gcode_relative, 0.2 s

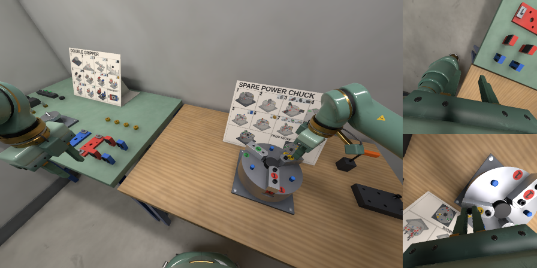R 431 -336 148, 0 -1 -100, -53 85 -1, 12. L 348 376 196, -1 0 -100, 99 -17 -1, 42. Base. Camera 153 1 537, 69 1 -72, 1 -100 0

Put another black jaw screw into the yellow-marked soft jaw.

T1 G91 G1 X0.3 Y0.0 Z-0.1 A0.0 B-0.1 C7.0 S25.8
